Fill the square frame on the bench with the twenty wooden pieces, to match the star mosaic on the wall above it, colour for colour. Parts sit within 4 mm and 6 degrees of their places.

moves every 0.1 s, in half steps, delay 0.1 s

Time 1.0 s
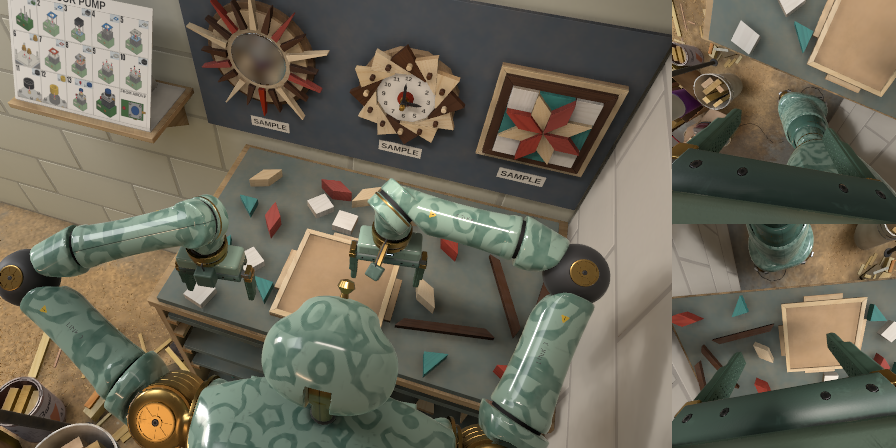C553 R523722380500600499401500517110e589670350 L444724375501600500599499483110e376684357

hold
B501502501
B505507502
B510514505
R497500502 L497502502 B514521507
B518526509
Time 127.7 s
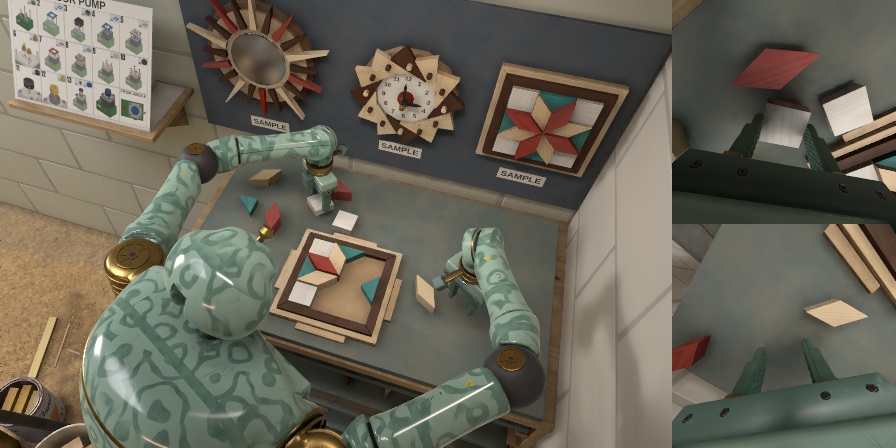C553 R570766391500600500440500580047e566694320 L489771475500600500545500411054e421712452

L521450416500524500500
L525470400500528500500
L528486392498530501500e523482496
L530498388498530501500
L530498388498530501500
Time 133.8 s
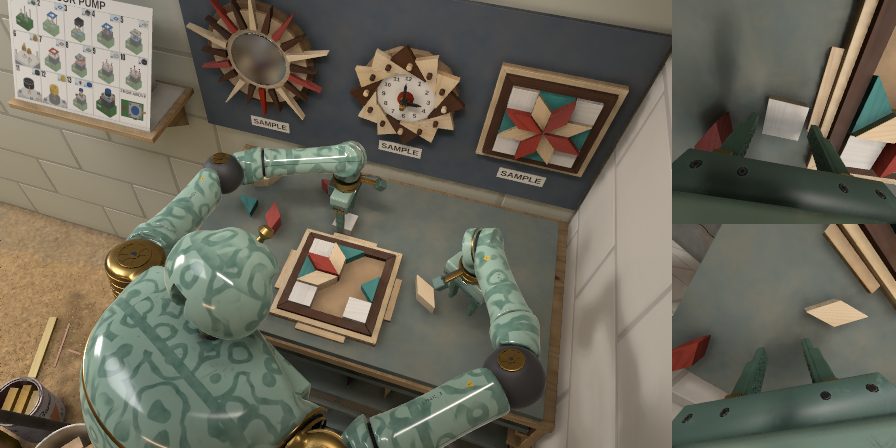C553 R570766391500600500440500580047e566694320 L505777464499600500464500407067e436719448

L499506498500502500500
L499514498
L499518498
L499516498
L499510498
L499504498
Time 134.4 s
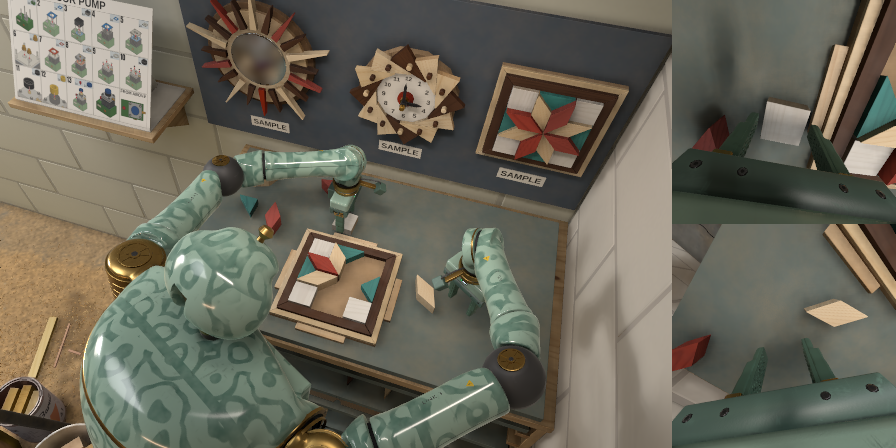C553 R570766391500600500440500580047e566694320 L505780464499600500463499407067e436721448

L498502501
hold
hold
L499498498500500500460
L499498498500500500460
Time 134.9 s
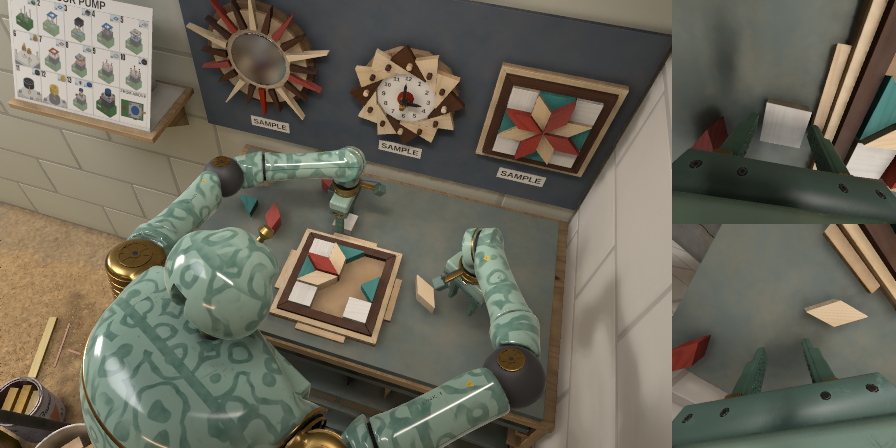C553 R570766391500600500440500580047e566694320 L505781464499600500463500407067e436721448

L499498498500500500460
L500498500500500500490
L500496500500500500490
L499490498500500500490
L499478498
L502458492
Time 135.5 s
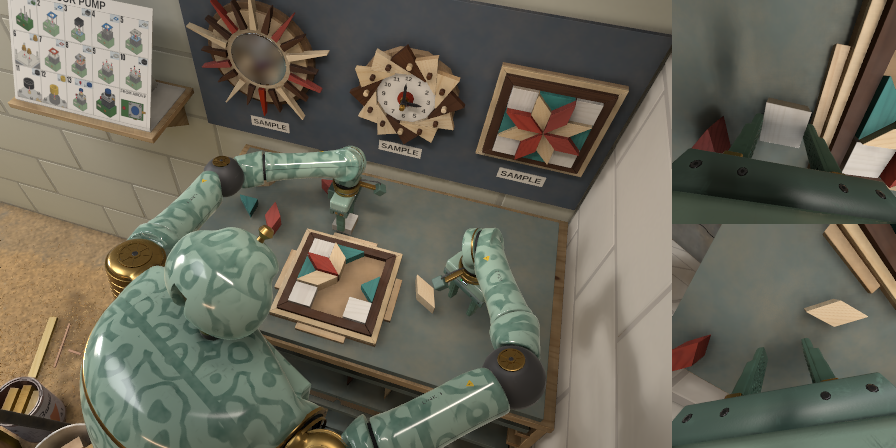C553 R571766391500600500440500580047e566694320 L505780464499600500463499407054e436720448

L506444483
L514448464500498500500
L524462445500496500500
L532478426500496500500
L537492412500496500500
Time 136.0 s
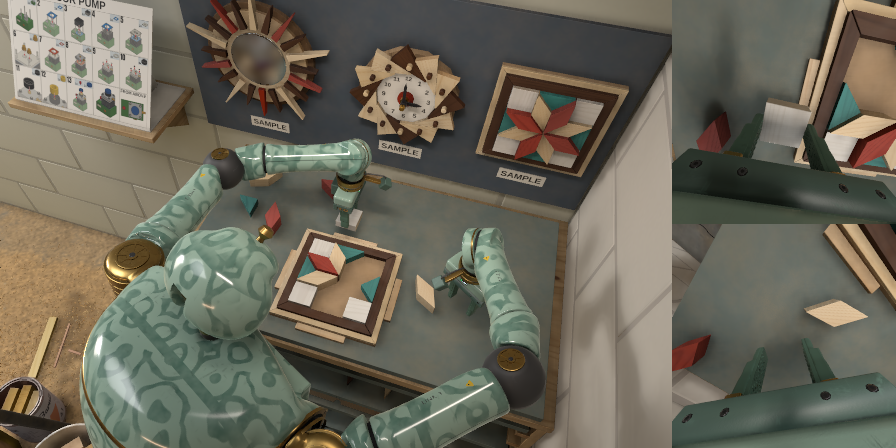C553 R570766391500600500440500580047e566694320 L509768455499600500465500406054e439714447

L541498407500496500500
L541500407500496500500
L535502417498496501500
L529506430497496499500
L519512452
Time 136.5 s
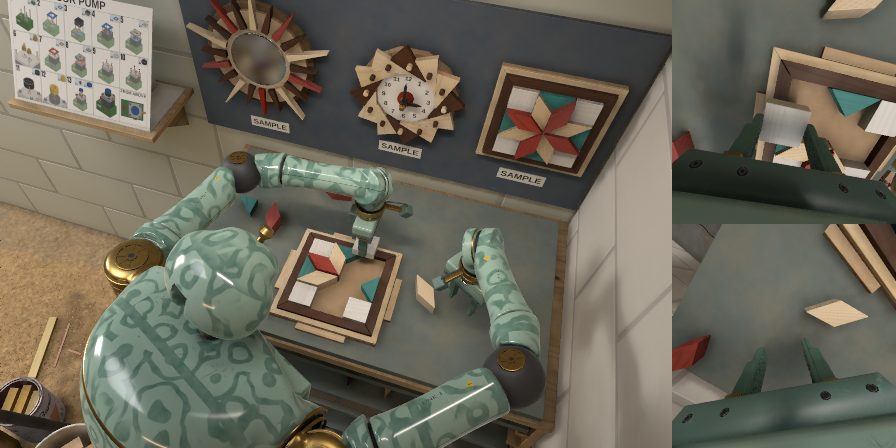C553 R571766391500600500440500580047e566694320 L520768432499600500469500405054e450713441

L511516471
L505510488
hold
L499498498
hold
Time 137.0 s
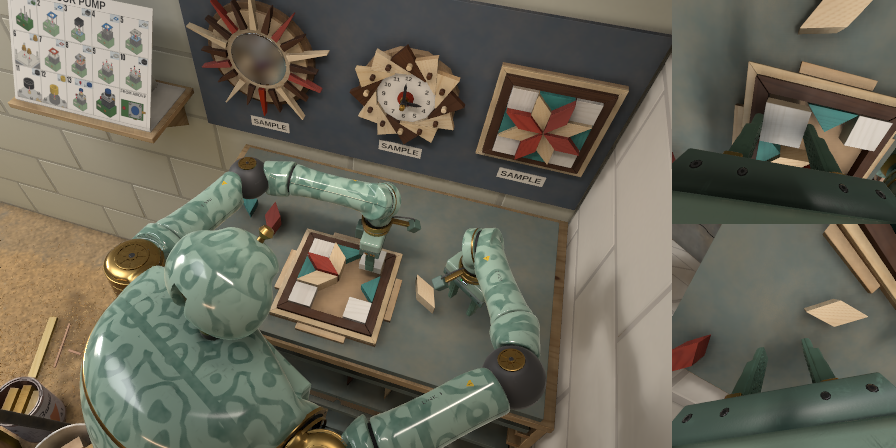C553 R570766391500600500440500580047e566694320 L522771427499600499469499405054e452714440

hold
L498502501503498501500
L498506501
L499508498
L499510498
L500512500
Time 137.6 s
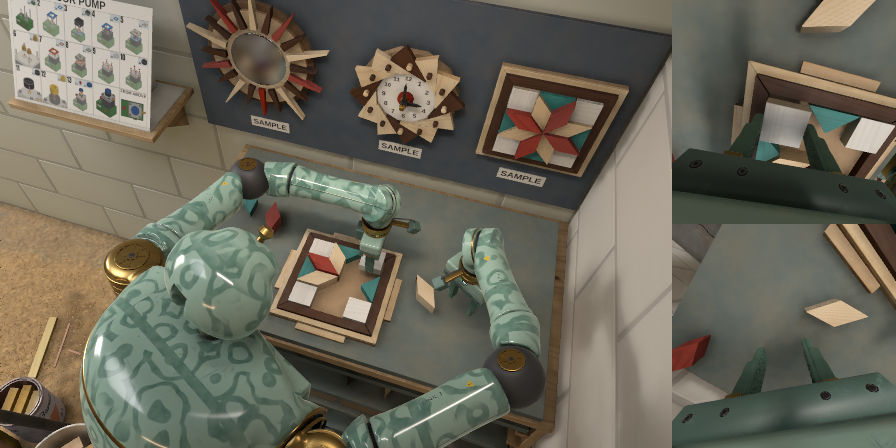C553 R571766391500600500440500580047e566694320 L522773427499600501470500405054e452715440

L500516500
L501520502
L503520501
L503514501
L502506499
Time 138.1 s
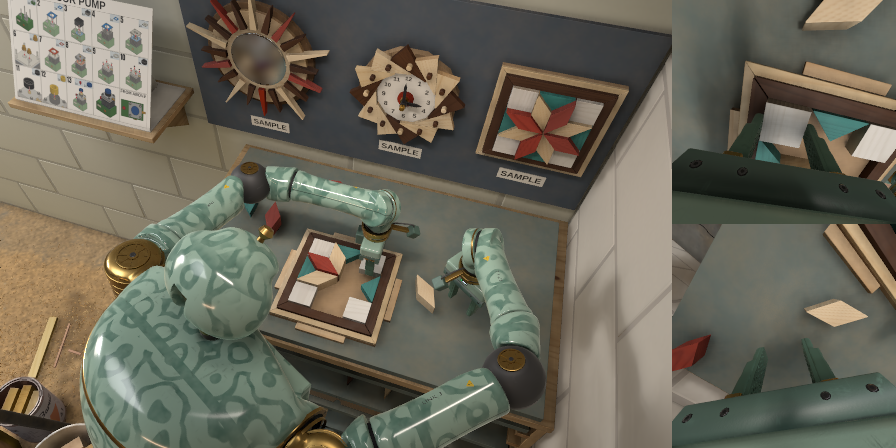C553 R571766391500600500440500580047e566694320 L523777427499600501470500405054e453718439

hold
hold
L500500500500500500510
hold
hold
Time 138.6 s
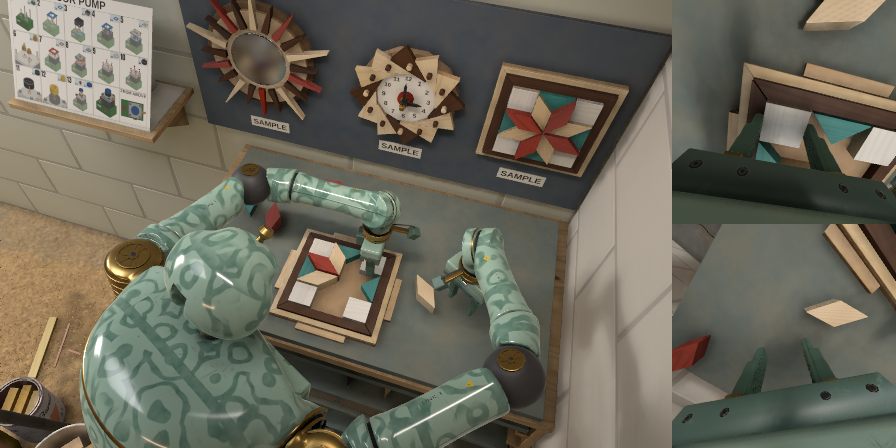C553 R571766391500600500440500580047e566694320 L523778427499600500470500405064e453718439

hold
L497492499
L497482499
L492474507
L484468516500498500500
L468474532500496500500
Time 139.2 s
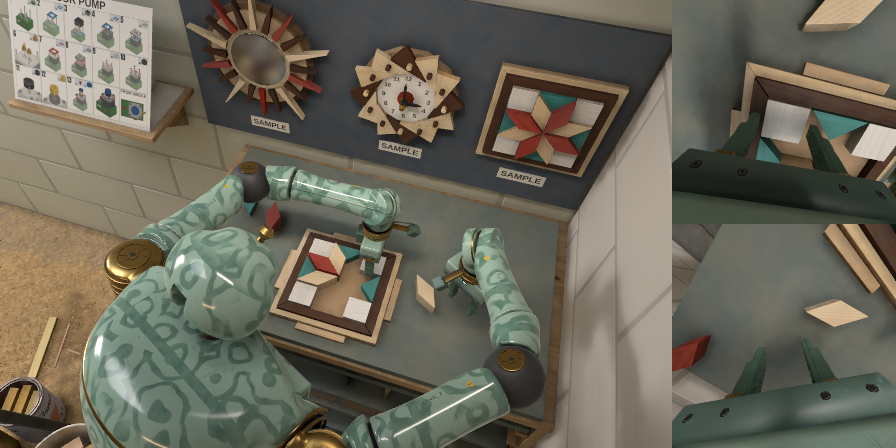C553 R571766391500600500440500580047e566694320 L522774428499600501470500405064e451715441

L450486550500494500500
L436496565500492500487
L427498574500490500500
L424498576500490500500
L422498577500490500500
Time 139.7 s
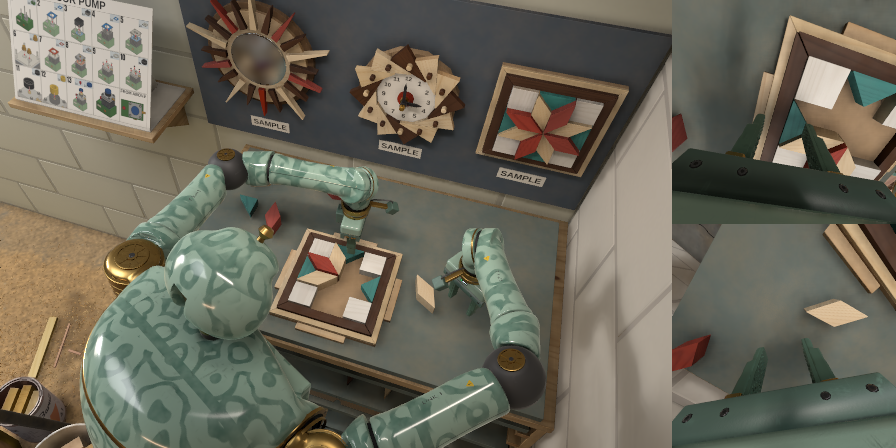C553 R571766391500600500440500580047e566694320 L507772444499600501477500403051e433714449

L423500579498490501500
L423500579499490503500
L425500578501490502500
L425498578500490500500
L422498577500490500500
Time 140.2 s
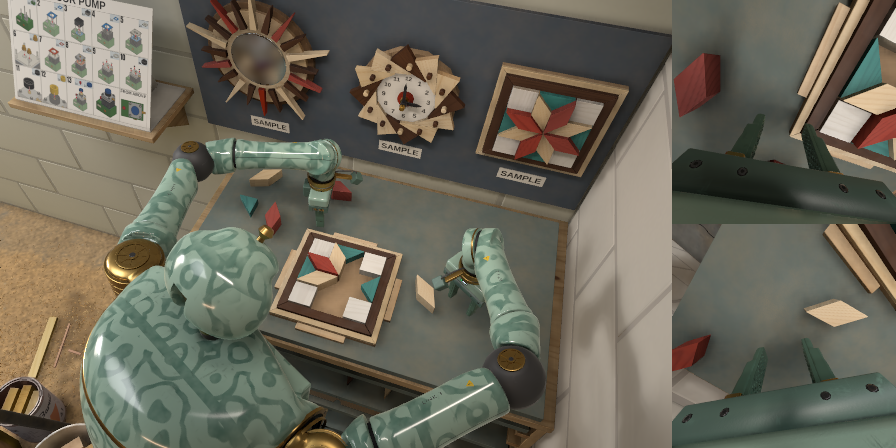C553 R571766391500600500440500580047e566694320 L486772465499600500486500401051e414715453

L422500577500490500500
L423500579500490500500
L423498579500490500500
L423498579501488502500
L425498578501490502500
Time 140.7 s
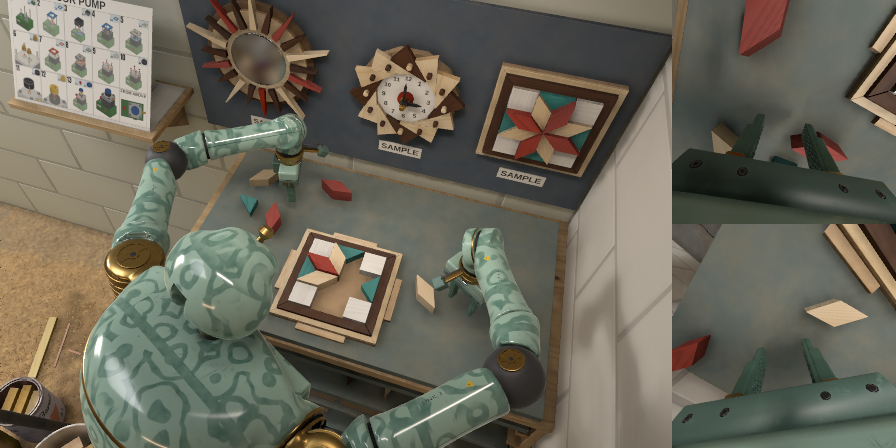C553 R570766391500600500440500580047e566694320 L466771486500600499495499400051e401715453

L431504572502490499500
L437512564502492499500
L450518550501494502500
L468520532501496502500
L484516516
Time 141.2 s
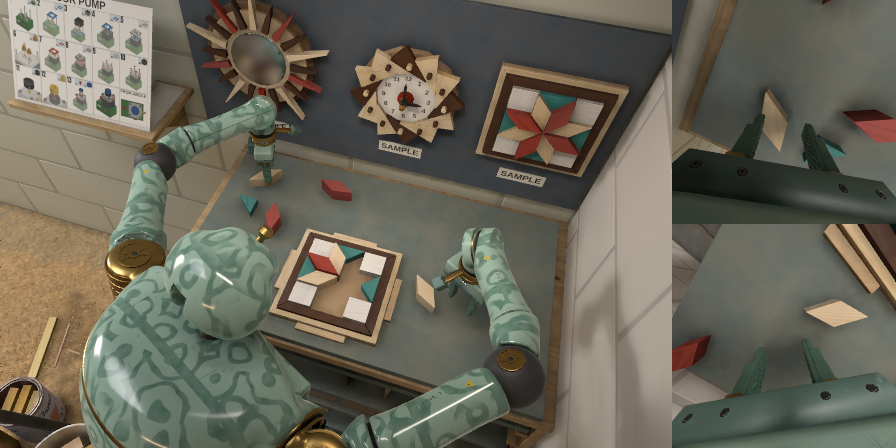C553 R570766391500600500440500580047e566694320 L449774502499600499503499400051e398717453

L494506506
hold
L499498498
hold
hold
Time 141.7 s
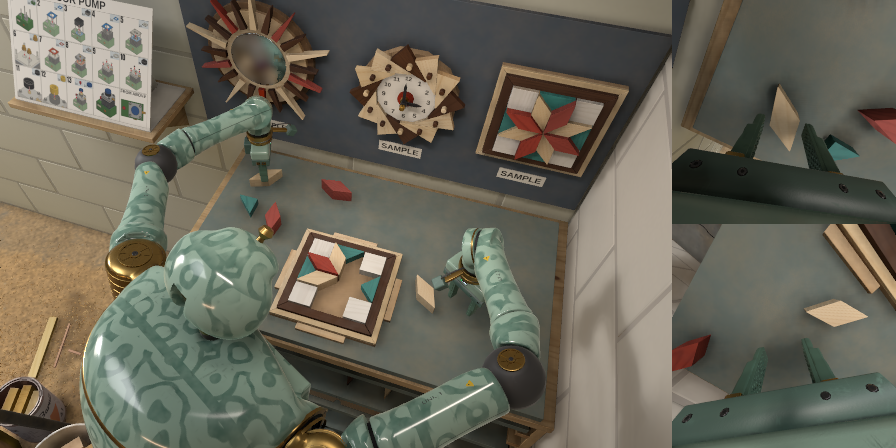C553 R570766391500600500440500580047e566694320 L448776503499600499503499400051e398717453

hold
L500508500500498500500
L502516499
L502514499
L500506500
hold
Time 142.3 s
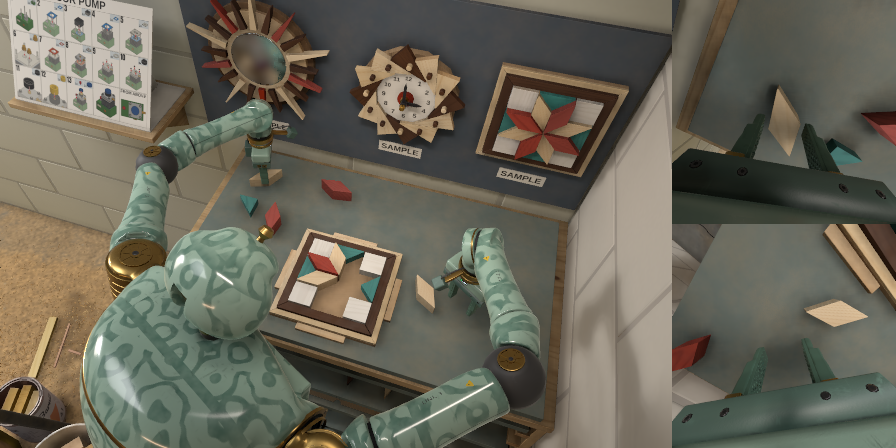C553 R570766391500600500440500580047e566694320 L448779504499600499504499400051e398718453

L499500498
L499500498500500500460
L499500498500500500460
L499498498500500500462
hold
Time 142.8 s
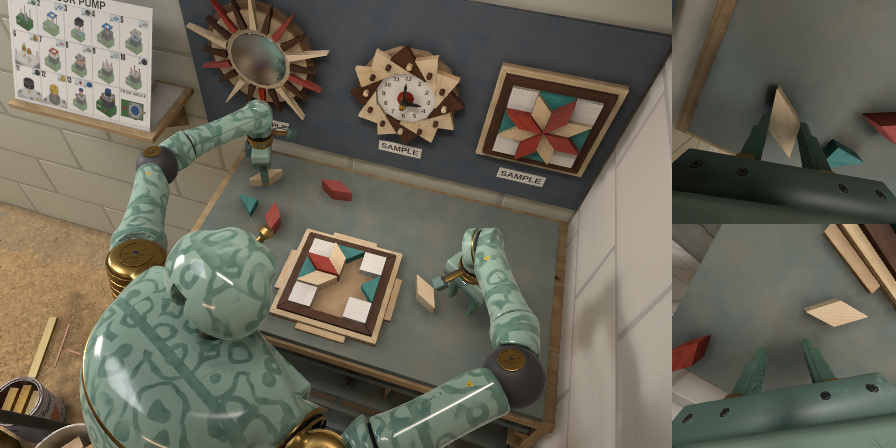C553 R570766391500600500440500580047e566694320 L448779503499600499504499400037e398718452

L500496500
L501488497
L505474493
L514452480502502499500
L526436464500504500500
L540436442500506500500
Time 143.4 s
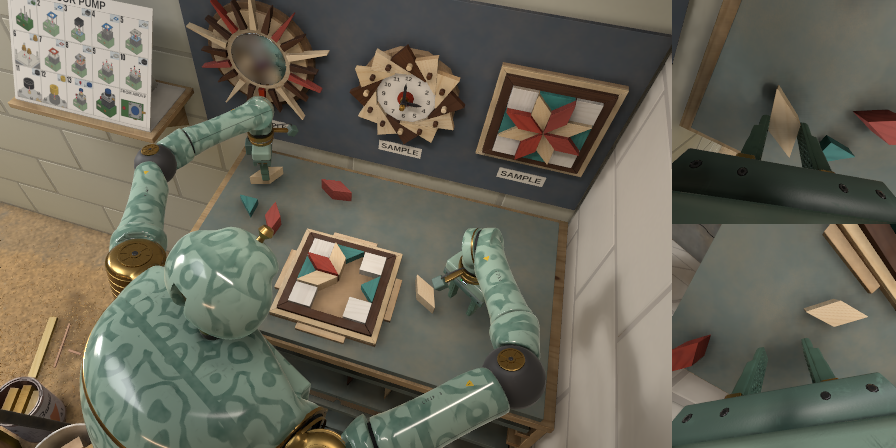C553 R570766391500600500440500580047e566694320 L451770500500600500503500400037e397715453

L554444425500508500500
L560464417498510501500
L563484413497510499500
L565496412497510499500
L566498411498510501500
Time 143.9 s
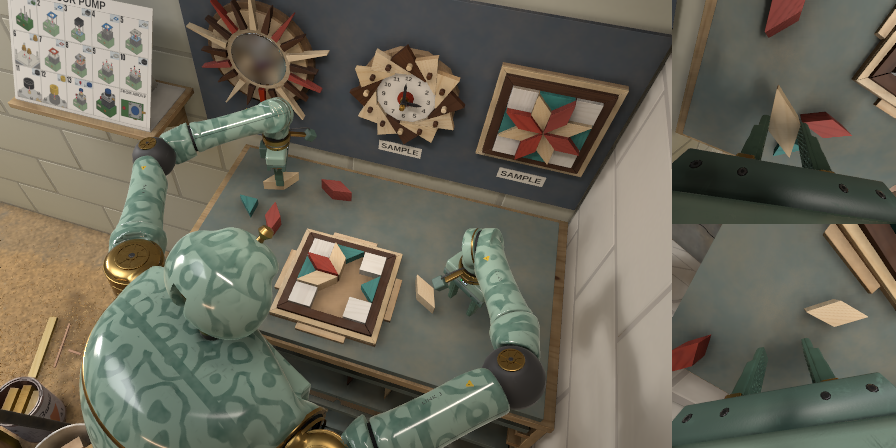C553 R571766391500600500440500580047e566694320 L465762481500600500495500400037e400711453

L565498409500510500500
L565500409499510498500
L565500412499510498500
L565498412498510501500
L565498412500510500500
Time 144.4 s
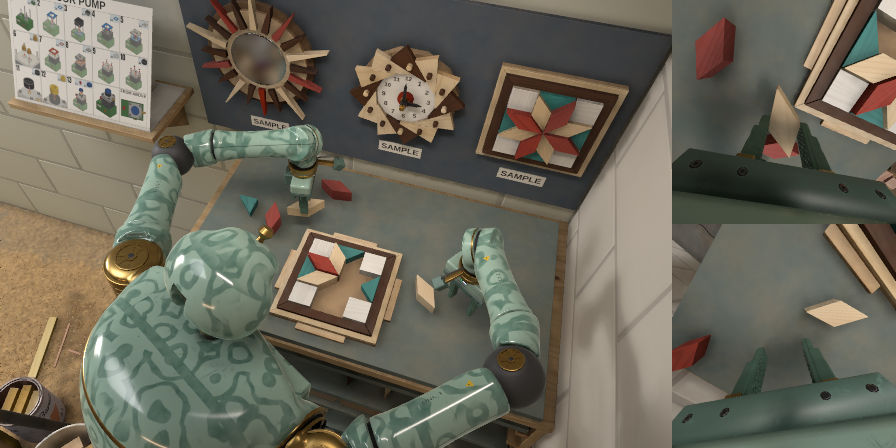C553 R570766391500600500440500580047e566694320 L483762458499600500486500401037e414710453

L565498412500510500500
L563500413499510498500
L564500410499510498500
L565498412499510498500
L563498413500510500500
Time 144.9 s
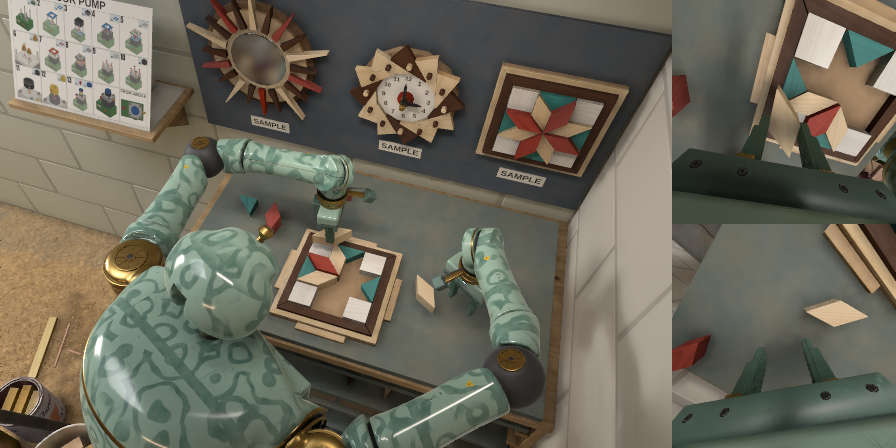C553 R570766391500600500440500580047e566694320 L503762432499600500476500403037e433709450

L556502421500508500500
L545506435499506498500
L533512453499506498500
L519516473
L509510488
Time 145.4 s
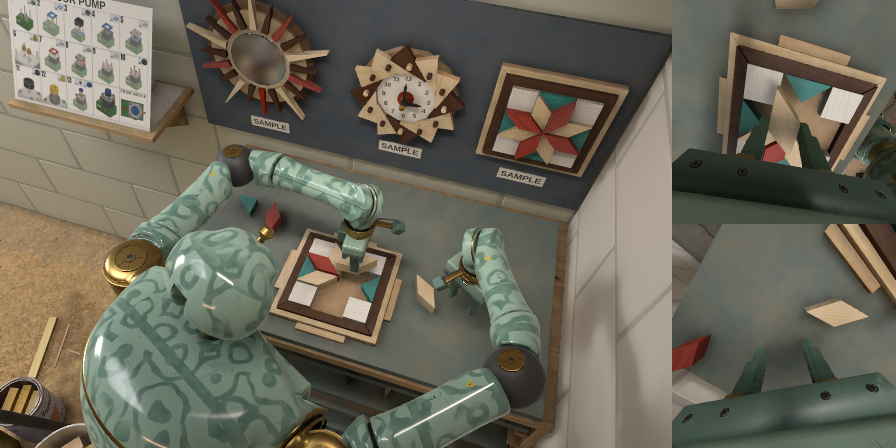C553 R571766391500600500440500580047e566694320 L514765417499600500471500404037e447710443

hold
hold
hold
L497502499
L497506499
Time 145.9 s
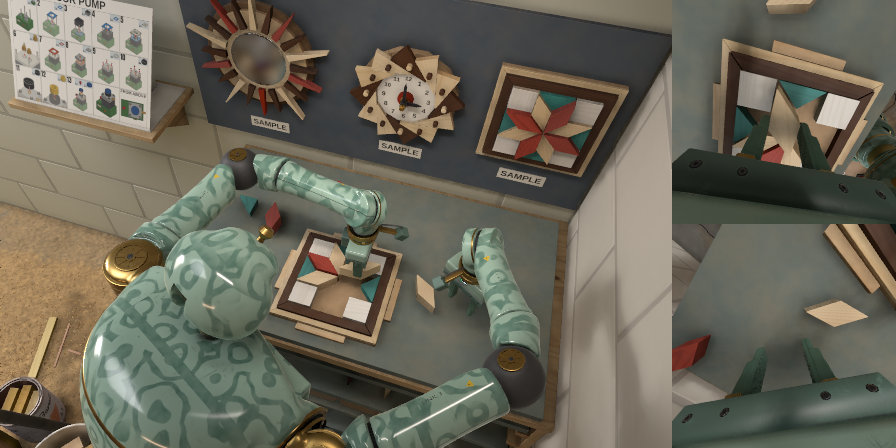C553 R571766391500600500440500580047e566694320 L514765417499600500471500404037e447710443

L500516500
L500522500
L498520501
L497512502
L498508501500502500500
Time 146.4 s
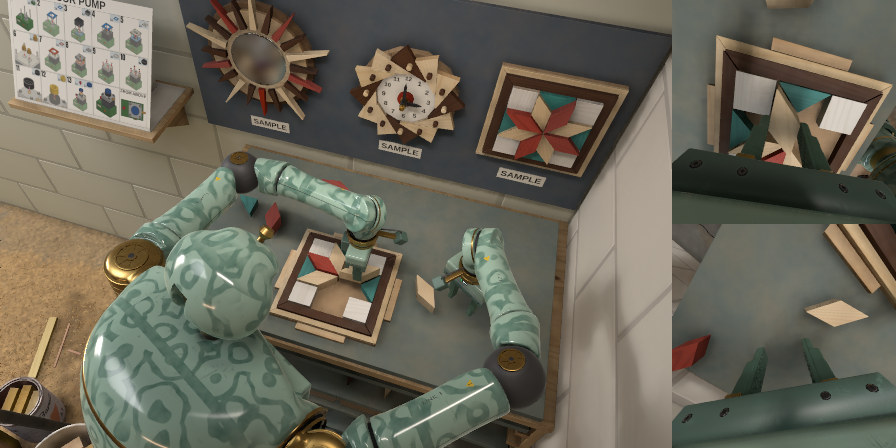C553 R570766391500600500440500580047e566694320 L514770417499600500471500404037e447713443

L500508500
L500508500500500500500
L500508500500498500500
L500508500
L499510498
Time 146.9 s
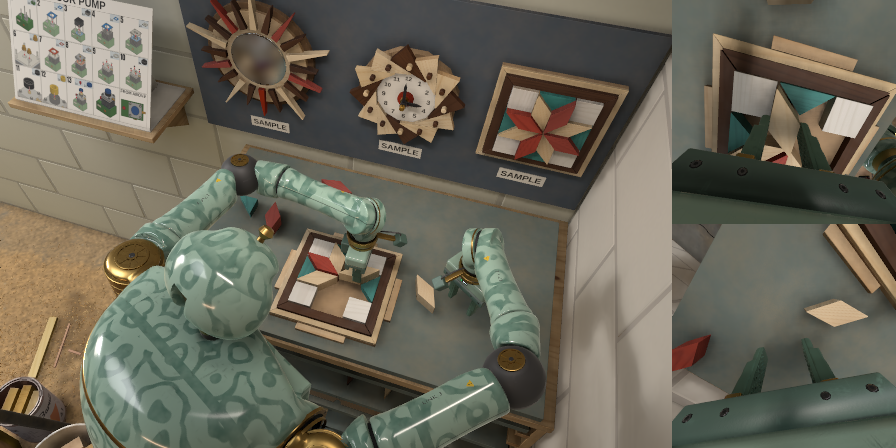C553 R570766391500600500440500580047e566694320 L514772417499600500471500404037e447715443

L501514497
L502518499
L502514499500502500500
L499506498
hold
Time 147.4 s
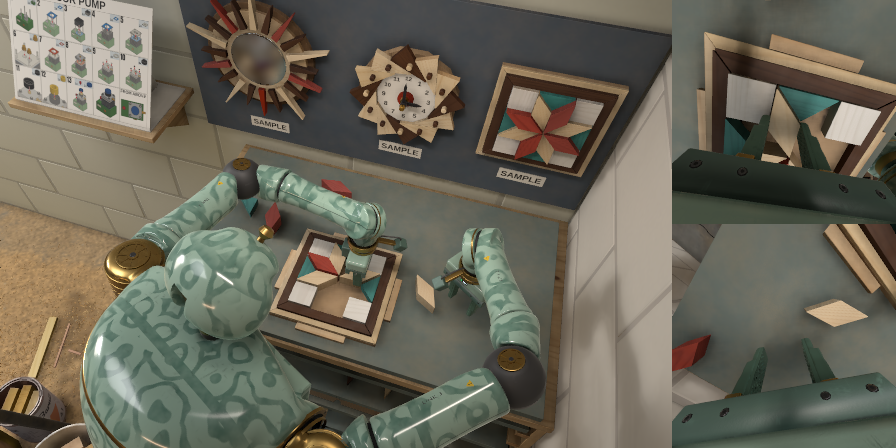C553 R571766391500600500440500580047e566694320 L514776417499600500470500405037e448717442

hold
L500500500
hold
L500500500500500500510
hold
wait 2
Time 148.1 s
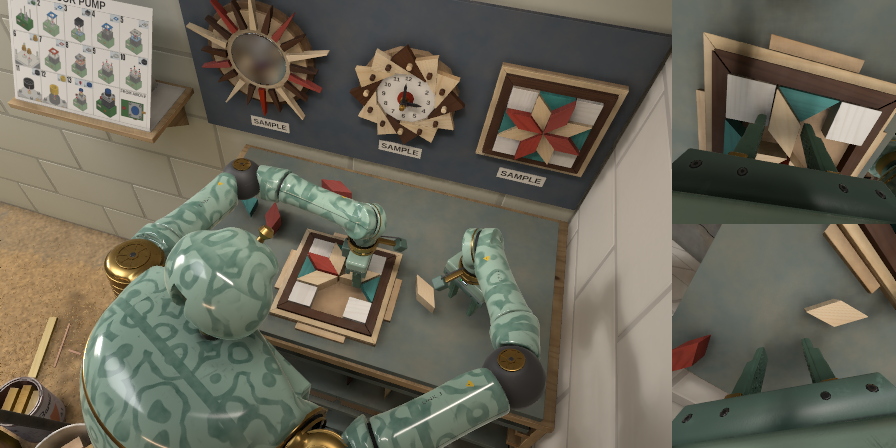C553 R570766391500600500440500580047e566694320 L514776417499600500470500405047e448717442

L497496499
L497488499
L497476502
L487466510502504499500
L471464521500508500500
L453476539500514500500
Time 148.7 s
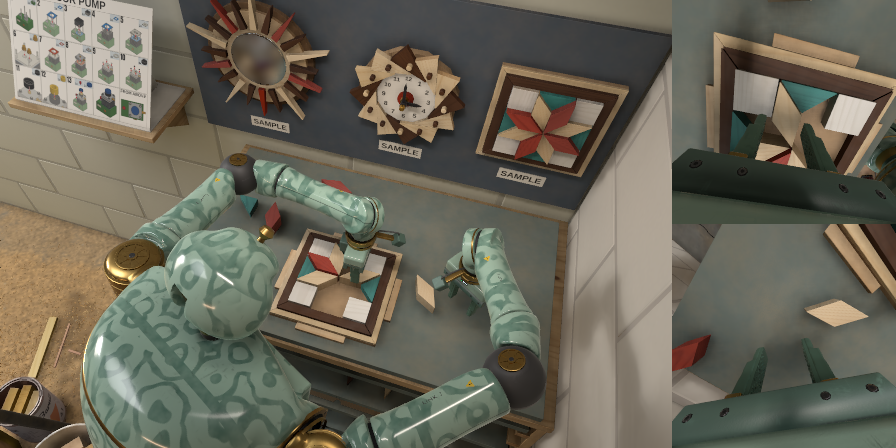C553 R571766391500600500440500580047e566694320 L512770420499600500467500406047e444713445

L436490553500518500503
L424498565500522500500
L418500570500526500500
L415500572498526501500
L415498572499526503500
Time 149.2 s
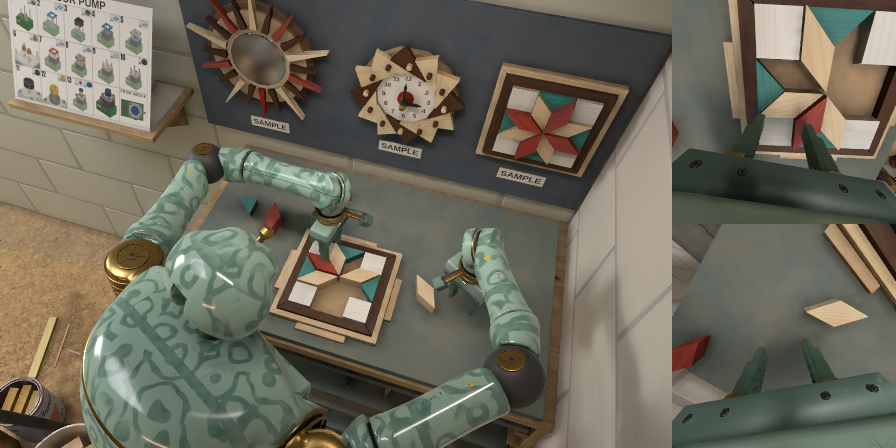C553 R570766391500600500440500580047e566694320 L489769439500600499447500415050e422715452

L414500571501526502500
L415500572501526502500
L416500571501524502500
L415500572500524500500
L414498571500526500500
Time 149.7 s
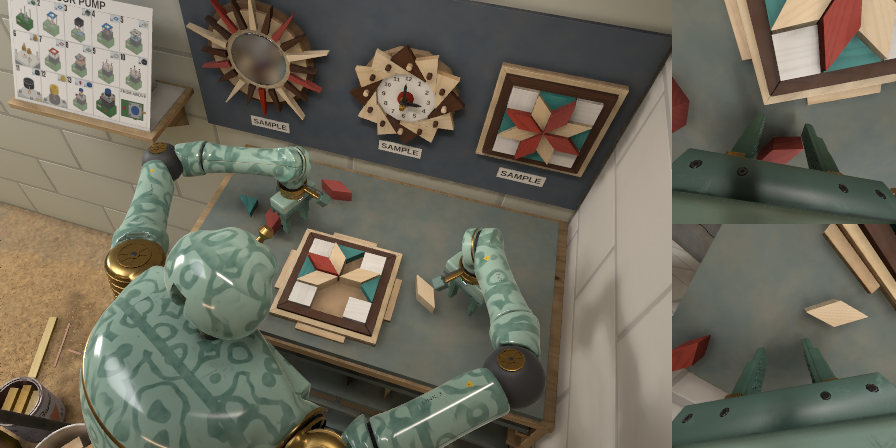C553 R571766391500600500440500580047e566694320 L469769456500600499430499429050e397716453

L415500570501526502500
L416506571501526502500
L416512571500526500500
L424528565500522500500
L436540553503518501500
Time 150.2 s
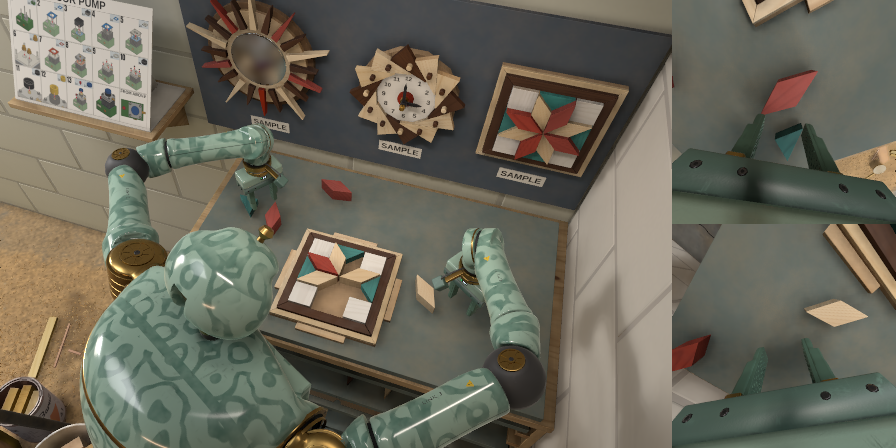C553 R570766391500600500440500580047e566694320 L447772474500600499416499447050e380717448

L455538538503514501500
L474526522500510500500
L489512509500504500500
L497504502
hold
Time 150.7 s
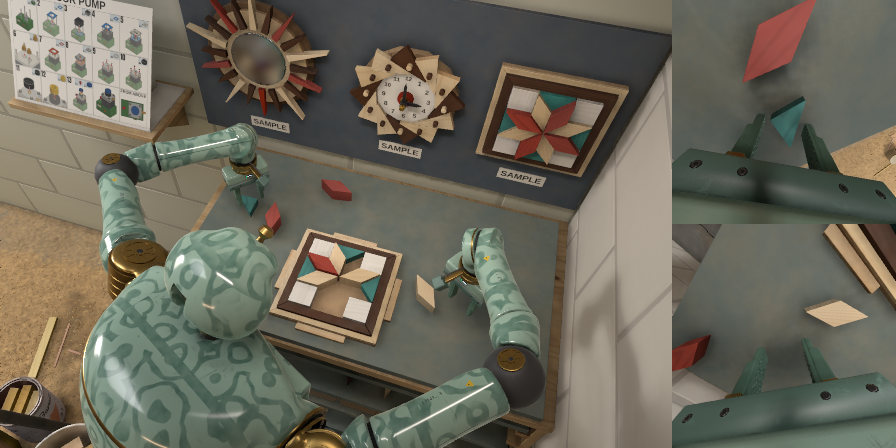C553 R570766391500600500440500580047e566694320 L440778480499600499412499453050e377718447

hold
L500498500
hold
L500504500
L499512498
L501514497
L502508499
L500504500
